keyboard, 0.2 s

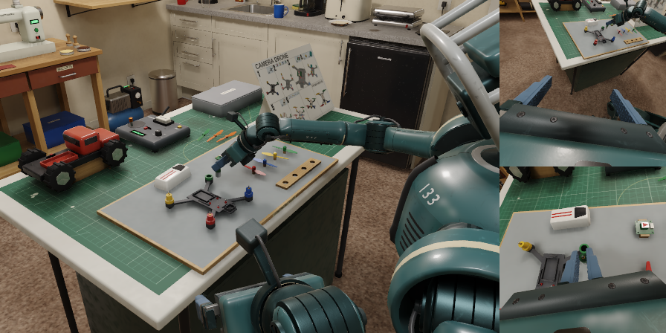R -86 589 1070, -66 70 27, 38 0 92, 15. L 1 406 394, -27 58 76, 94 1 33, 110. Base. Camera 674, 0 48 87, 100 -1 0

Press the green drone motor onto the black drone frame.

R> x15
